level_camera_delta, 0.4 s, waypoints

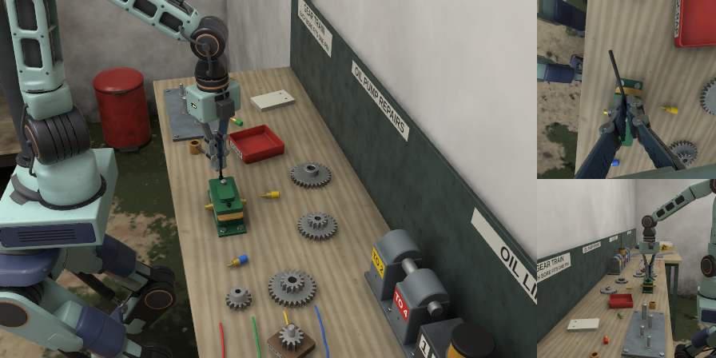R -112 713 1029, 0 100 0, 78 0 63, 4. Base. Camera 814, 0 60 80, 100 0 0

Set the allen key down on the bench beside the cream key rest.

R505479515500500500496 B500500500
